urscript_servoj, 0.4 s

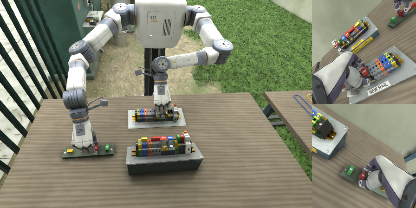R joints 70 37 -63 49 72 -53 11, 763 -335 35, 0 17 -98, 100 1 0, 11, tips 15 27 124, 15 63 125, 6 44 73, -10 40 65, -21 39 59. L joints 82 10 -90 88 46 -81 82, 593 -60 61, 0 0 -100, -100 0 0, 26, tips 15 -18 124, 15 -75 125, 7 -43 74, -10 -41 65, -22 -40 58. Torso joints 665. Base. Camera 1140 -158 693, -68 11 -72, 10 99 5
servoj([1.2291, 0.6424, -1.1071, 0.8613, 1.2626, -0.9166, 0.1865]) # right
rq_move(225) # right
set_thumb([0.015, 0.027, 0.124]) # right
set_index([0.015, 0.063, 0.125]) # right
set_middle([0.006, 0.044, 0.073]) # right
set_ring([-0.010, 0.040, 0.065]) # right
set_little([-0.021, 0.039, 0.059]) # right
servoj([1.4326, 0.1752, -1.5763, 1.5419, 0.7961, -1.4215, 1.4304]) # left
rq_move(185) # left
set_thumb([0.015, -0.018, 0.124]) # left
set_index([0.015, -0.075, 0.125]) # left
set_middle([0.007, -0.043, 0.074]) # left
set_ring([-0.010, -0.041, 0.065]) # left
set_little([-0.022, -0.040, 0.058]) # left
set_torso([0.665])
set_base([0.000, 0.000, 0.0000])

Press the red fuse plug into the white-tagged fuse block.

servoj([1.2936, 0.6687, -1.1040, 0.9268, 1.2510, -1.0024, 0.2358]) # right
rq_move(255) # right
set_thumb([0.017, 0.043, 0.120]) # right
set_index([0.017, 0.049, 0.121]) # right
set_middle([0.006, 0.044, 0.069]) # right
set_ring([-0.010, 0.040, 0.061]) # right
set_little([-0.020, 0.039, 0.056]) # right
servoj([1.4909, 0.2941, -1.5398, 1.6654, 0.8596, -1.4592, 1.4025]) # left
set_thumb([0.015, -0.017, 0.124]) # left
set_middle([0.007, -0.043, 0.073]) # left
set_ring([-0.010, -0.040, 0.066]) # left
set_little([-0.021, -0.040, 0.059]) # left
set_base([0.000, 0.000, -0.0004])
